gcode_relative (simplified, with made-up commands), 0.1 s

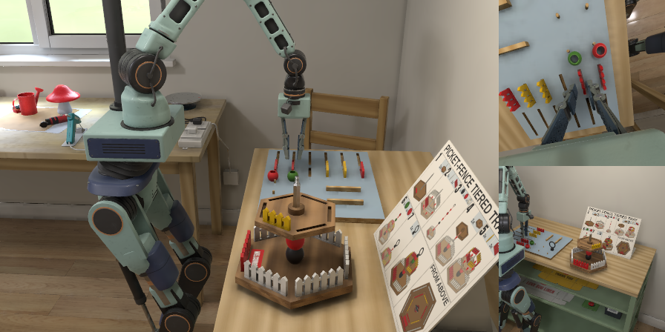R 442 139 85, 0 0 -100, -100 1 0, 24. Base. Camera 446 -1336 701, -9 91 -41, 100 9 -2

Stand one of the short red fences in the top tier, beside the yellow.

G4 P0
